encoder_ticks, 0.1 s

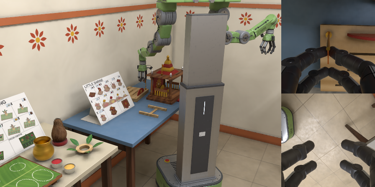R joints 82 19 55 43 105 164 109, 156 -707 400, 0 0 -100, 9 -100 0, 40, tips 18 -28 147, 18 28 147, -18 27 147, -18 -27 147. L joints 2 20 29 28 27 -91 -13, 578 214 112, 0 0 -100, -78 62 0, 0, tips 19 6 146, 18 -6 147, -18 -4 146, -18 6 145. Torso joints 844. Base. Camera -1815 911 895, 90 -26 -34, -27 -96 0
2978,2269,2675,2543,3247,3916,3283,40,18,-28,147,18,28,147,-18,27,147,-18,-27,147,2071,2276,2376,2365,2357,1007,1896,0,19,6,146,18,-6,147,-18,-4,146,-18,6,145,844,0,0,2048

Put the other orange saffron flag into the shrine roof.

2978,2269,2675,2543,3248,3916,3282,40,19,-28,147,18,28,147,-18,27,146,-18,-27,146,2071,2257,2402,2375,2365,986,1905,0,19,-22,129,18,32,119,-18,31,119,-18,-29,121,844,0,0,2048
